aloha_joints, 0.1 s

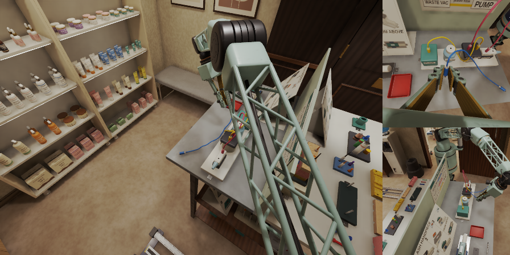R joints -43 67 48 -20 93 -33, 774 529 181, -11 -55 -83, -98 19 0, 13. Torso joints 260. Base. Camera 45 255 808, 55 38 -74, 57 -82 0
[-0.742, 1.168, 0.844, -0.342, 1.629, -0.571, 0.07, 0.260, 0.000, 0.000, 0.000]

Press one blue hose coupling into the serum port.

[-0.782, 1.187, 0.858, -0.458, 1.695, -0.618, 0.00, 0.260, 0.000, 0.000, 0.000]
